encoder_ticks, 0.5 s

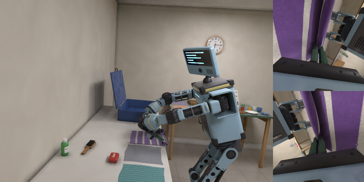R joints 96 7 -118 52 -47 99 -52, 408 -95 28, -79 0 -61, 61 1 -79, 5. L joints 91 8 -104 52 123 -103 -46, 402 82 29, -80 -2 -60, -60 -1 80, 6. Torso joints 462. Base. Camera 515 1604 662, 8 -98 -16, -99 -9 6
3145,2124,704,2634,1515,3173,1455,5,3079,2140,860,2638,3447,876,1527,6,462,0,0,2048

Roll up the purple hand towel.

3188,2171,696,2766,1458,3047,1509,0,3118,2189,834,2771,3401,994,1580,0,461,0,0,2048
